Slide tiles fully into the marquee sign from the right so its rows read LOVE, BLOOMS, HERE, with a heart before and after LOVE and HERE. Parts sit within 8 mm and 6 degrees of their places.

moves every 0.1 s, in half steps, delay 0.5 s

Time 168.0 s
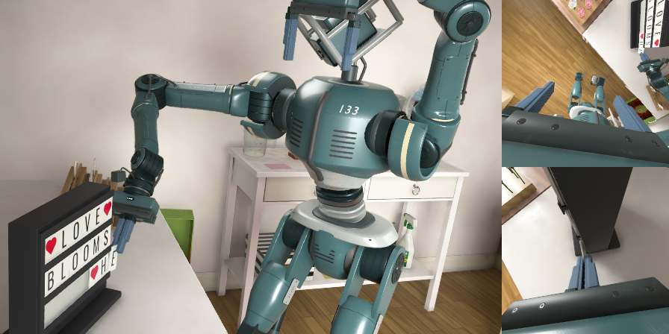C516 R442641531486576437403500522002e439567633 L531526503500600499421500561110e599496524

R501500494500500500500
R500500498
hold
hold
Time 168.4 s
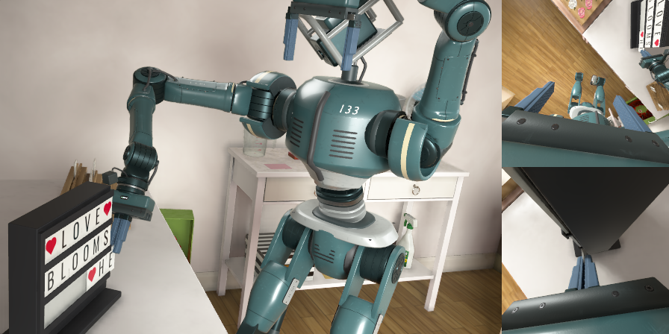C516 R441639527488586450403500522002e438562623 L531526503500600499421500561110e599496524

R500500500500500500513
hold
hold
hold
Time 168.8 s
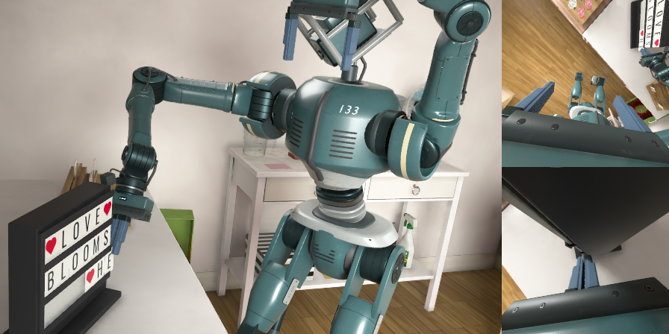C516 R441639526488586451403500523002e439562621 L531526503500600499421500561110e599496524

R503498510
R506494529
R503490555503506496500
R495486582505518491500
R481484594511538481500
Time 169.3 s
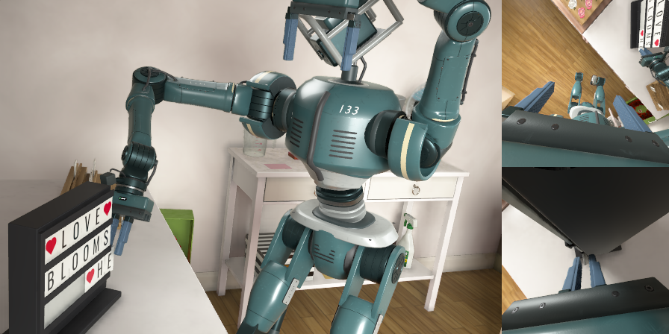C516 R441639526488586451403500523015e439562621 L531526503500600499421500561110e599496524

R468486591518562470500e508488560
R461488582521580466500e507484537
R460488575522588469500
R460488573524590475500
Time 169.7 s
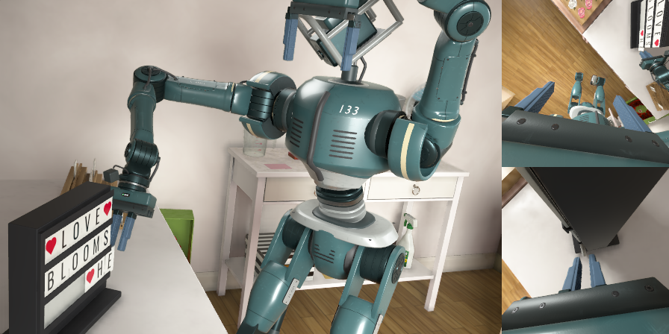C516 R441638532488587451403501524015e438561627 L531526503500600499421500561110e599496524

R462488572525590479500
R462488572524592485500
R462488572525592493500
R462486572524594499500e501488496
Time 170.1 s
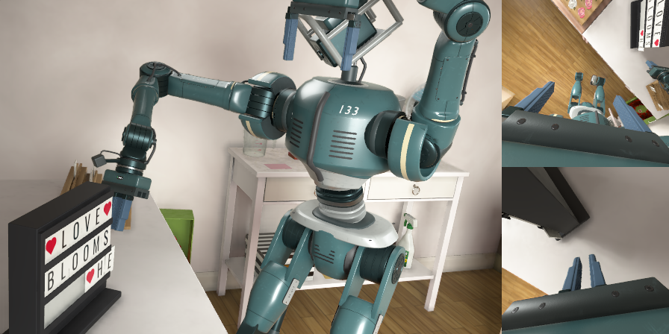C516 R436635551488593466422512561015e440560641 L531526503500600499421500561110e599496524

R462486572524594503500
R462484572525592509500
R462486572526590516500
R462486572525590522500
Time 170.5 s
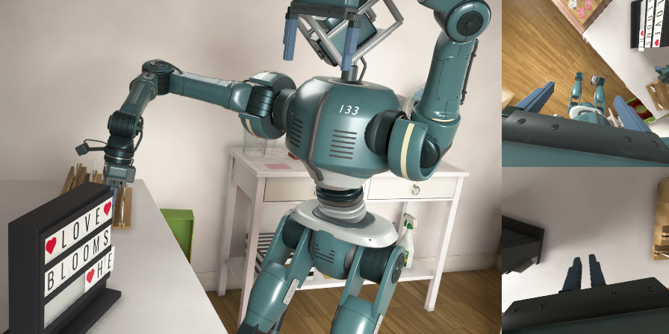C516 R427632566489599491479507598015e441559644 L531526503500600499421500561110e599496524

R462486574525590528500e501490496
R460486575522580529500e502492502
R457486579520566529500
R460492573515548522500
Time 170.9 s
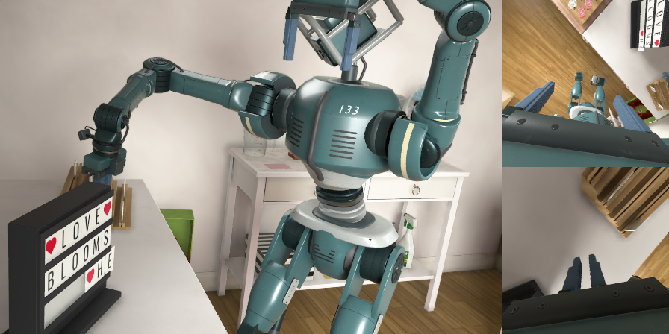C516 R419629582489598517546490588015e441557644 L531526503500600499421500561110e599496524

R468500554508524513500
R479504534503508504500
R490508517502502502500
R495506505
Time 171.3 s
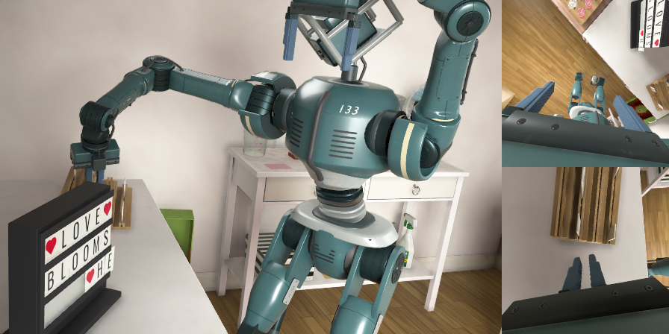C516 R411626597490591540591491542015e441556643 L531526503500600499421500561110e599496524

R500504502
hold
hold
hold
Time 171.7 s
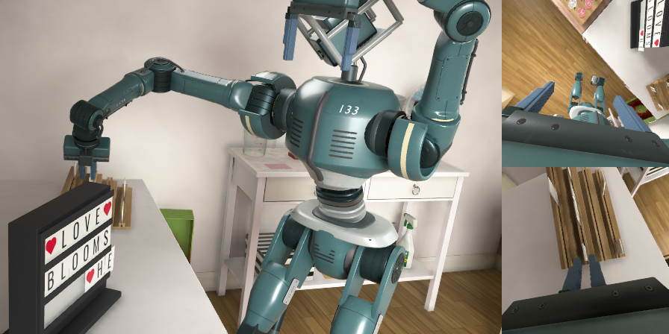C516 R404626609491587549598499519015e442557647 L531526503500600499421500561110e599496524

hold
R500516500
R500532498e495516491
R498542498
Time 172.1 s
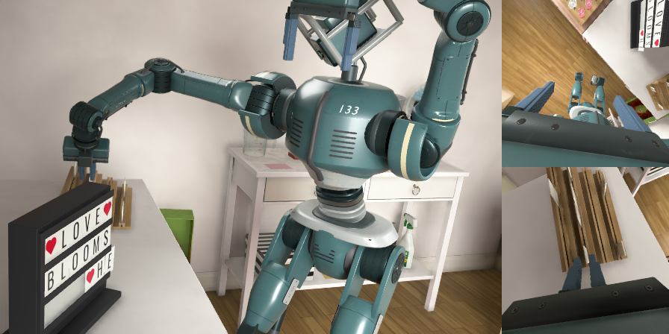C516 R403627610491587549598500519015e442558647 L531526503500600499421500561110e599496524

R498544500
R500540500
R500532500
R500518500
hold
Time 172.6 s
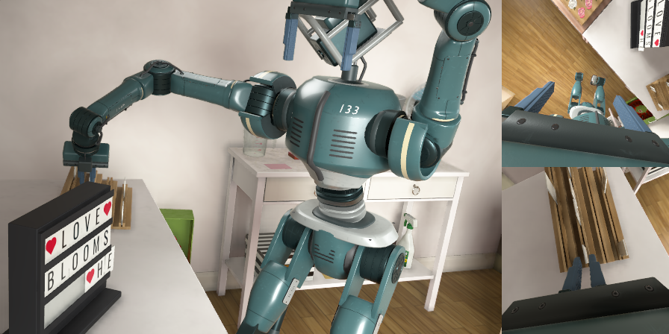C516 R403631610491587549598500519015e441559647 L531526503500600499421500561110e599496524

hold
R500500500
R500500500500500500485
hold
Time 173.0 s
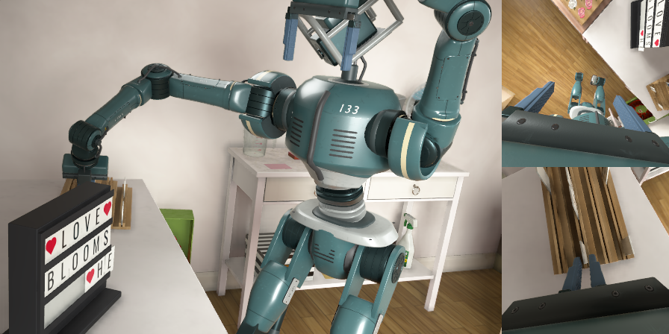C516 R403639610491587549598500519015e441562645 L531526503500600499421500561110e599495524

hold
hold
R500498500
R500484500
R503470496500498498500
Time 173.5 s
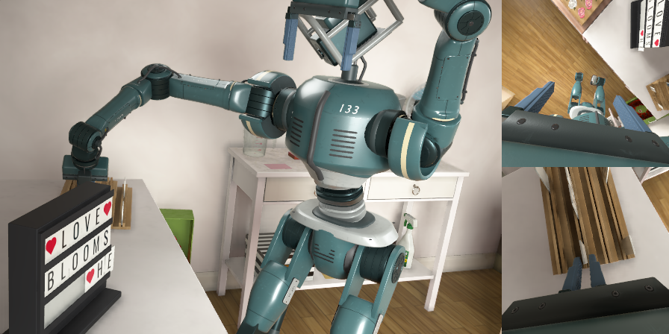C516 R403639610491587549598500519013e441562644 L531526503500600499421500561110e599495524

R515458482498494498500
R529456464495486493500
R544476441486462484500
R552500426477436473500
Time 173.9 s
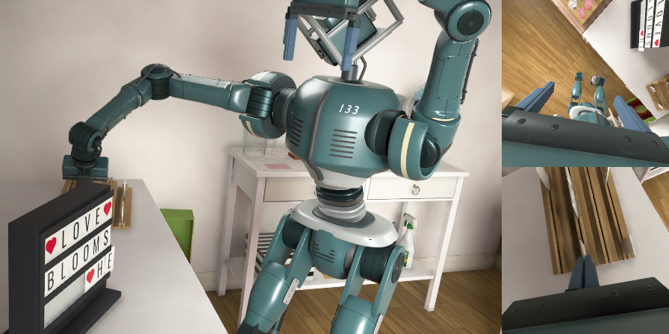C516 R403639610491587549598500519002e441562644 L531526503500600499421500561110e599495524

R550514428473420472500
R545516433471414476500
R543516437468410482500
R541516437470408486500e509504525
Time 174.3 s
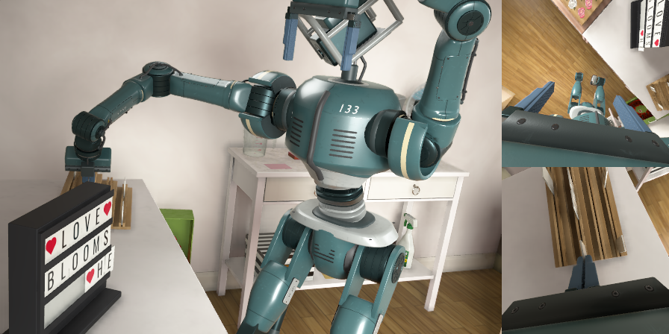C516 R406631606490588547597498524002e441560646 L531526503500600499421500561110e599495524

R541514437471408494500e507504521
R541512435471408502500e507504521
R543512437472408510500
R541512437472410516500
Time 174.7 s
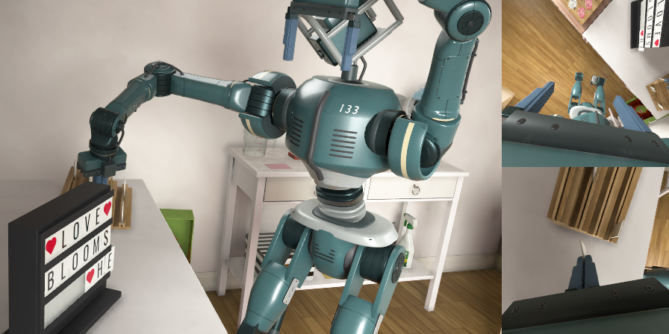C516 R417632591488596524569491572002e442561649 L531526503500600499421500561110e599495524

R541510437473412523500
R541508437474412529500
R541508437473414535500
R539508435474418541500
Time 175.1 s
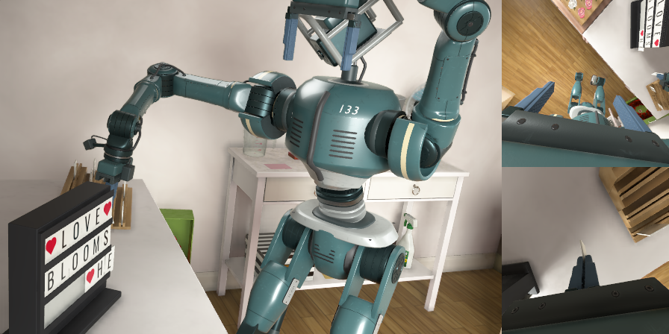C516 R426635578487599494508508599002e443562653 L531526503500600499421500561110e599496524

R536508426474424547500
R533506420476432547500e486502456
R523504422483454534500
R510502427491476519500
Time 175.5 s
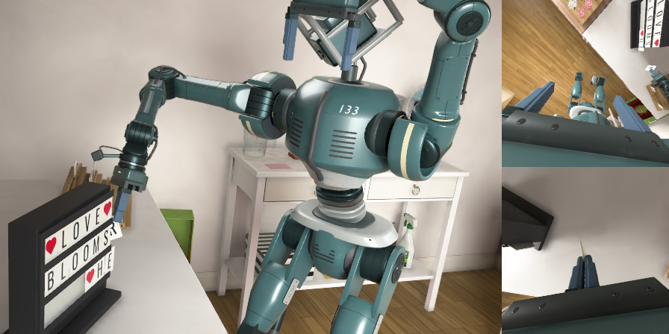C516 R435638564485592465444522580002e444564655 L531526503500600499421500561110e599496524

R500502443497490508500
R493500463
R493498479
R496498487
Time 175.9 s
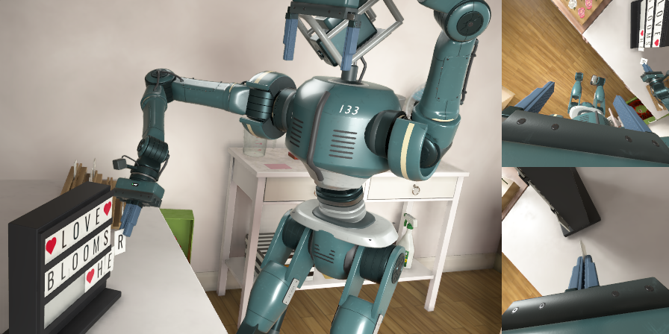C516 R443639549485578439406507533002e442566650 L531526503500600499421500561110e599496524

R497500494
R498500498
hold
hold
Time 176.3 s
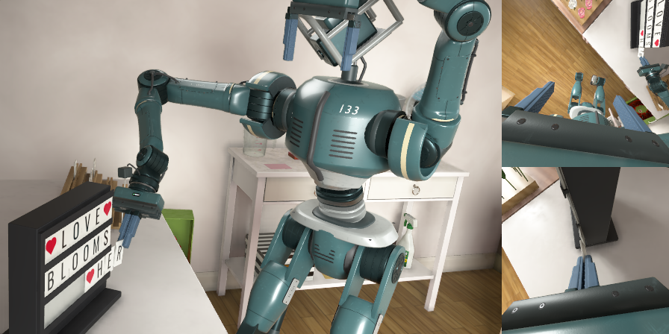C516 R444640537485574435402500522002e439566639 L531526503500600499421500561110e599496524

R500500500
hold
hold
R499500492
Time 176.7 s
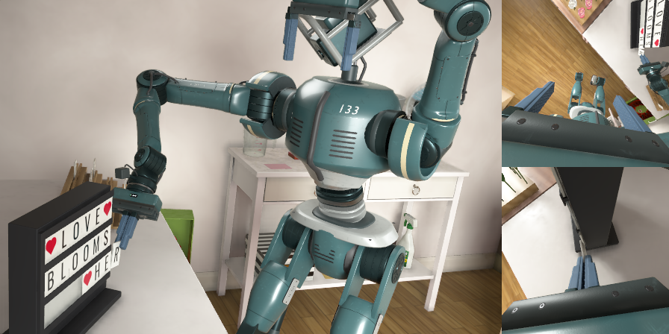C516 R443640535485574435402500522002e439566637 L531526503500600499421500561110e599496524

R498498484
R496498485
R493500493
R494504497
R496508497
R497508496504502501500
R497504492510502497500
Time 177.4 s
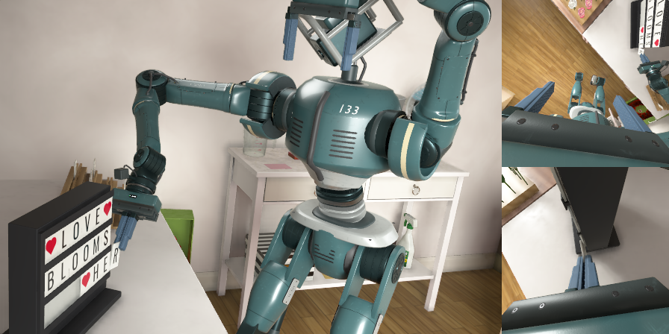C516 R443639533485574435402500522002e439565636 L531526503500600499421500561110e599496524

R496498487521502497500
R494494483525500495500
R494496481523500495500e500480454
R495496479517500496500e501494464 Le500502498
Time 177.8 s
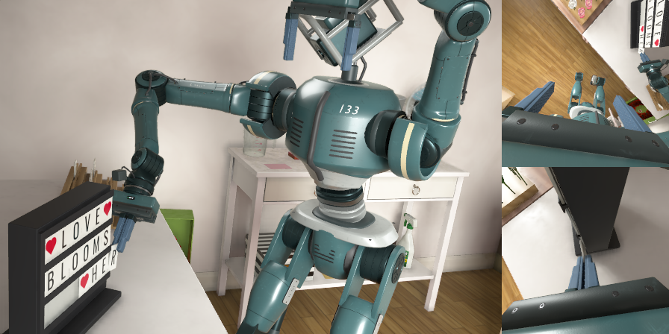C516 R442640532486574435402500522002e439566634 L531526503500600499421500561110e599496524

R496498481
R498500488
R499500492
hold
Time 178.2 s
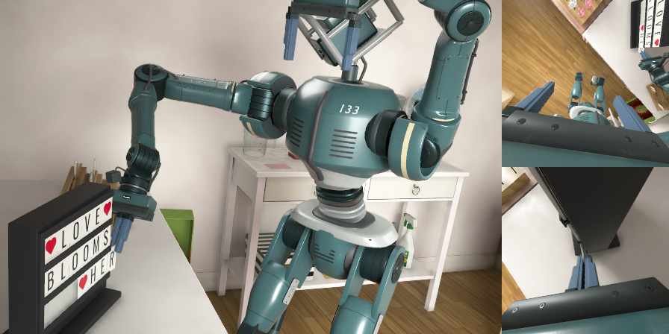C516 R441640529488583446402500522002e438561627 L532526503500600499421500561110e599496524

hold
hold
R502500500500500500513
hold
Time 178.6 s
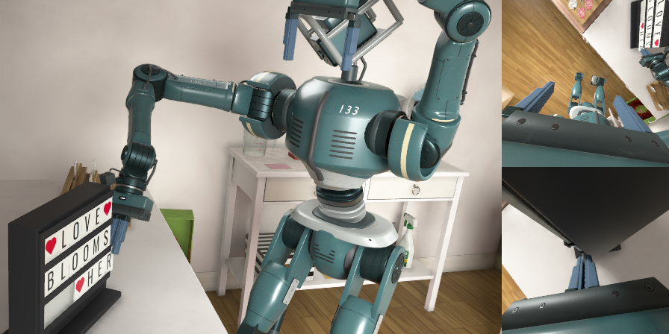C516 R440639526489586451402500522002e439560621 L531526503500600499421500561110e599496524

R500500500
hold
R503498510
R506494529
R507492555500502498500
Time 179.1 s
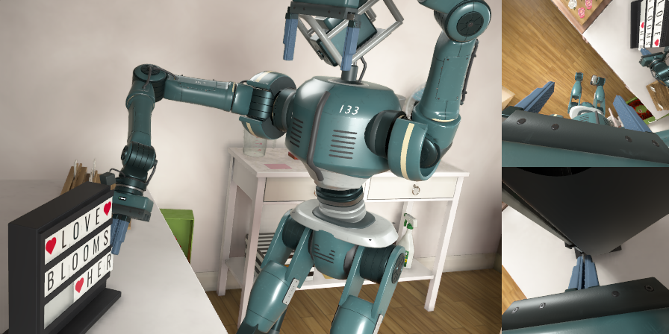C516 R441639526489586451402500522006e439560621 L531526503500600499421500561110e599496524

R505490583503508496500
R495492610508522489500
R485496627511540479500
R478500634516560472500
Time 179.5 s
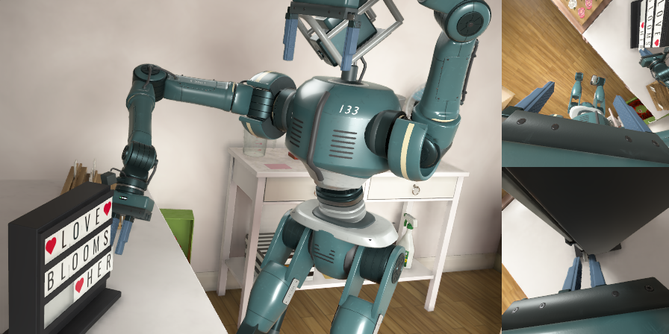C516 R441639527489586451402500522015e439560621 L531526503500600499421500561110e599496524

R476500632522578469500
R477500630524586469500
R475500628524590473500
R475500628525592479500
